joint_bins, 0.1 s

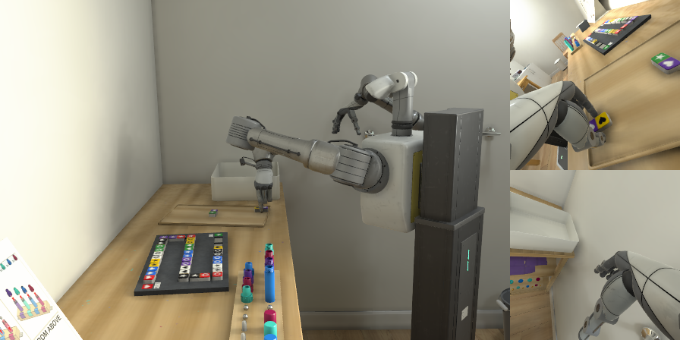R joints 42 82 -2 123 82 -97 44, 547 -424 1060, 0 0 -100, 100 0 0, 104, tips 9 -10 133, 25 112 135, 7 113 135, -11 113 131. L joints 98 35 -93 92 121 -105 -150, 574 108 823, 0 0 -100, 72 -70 0, 20, tips 14 -26 134, 16 -76 136, 7 -47 80, -11 -43 71. Torso joints 553. Base. Camera -694 1424 1349, 69 -70 -20, -72 -70 -2

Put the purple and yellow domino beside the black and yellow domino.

128 128 128 128 128 128 128 255 128 128 128 128 128 128 128 128 128 128 128 128 128 128 128 128 128 128 128 28 128 126 128 128 129 128 128 128 128 128 128 128 128 128 128 128
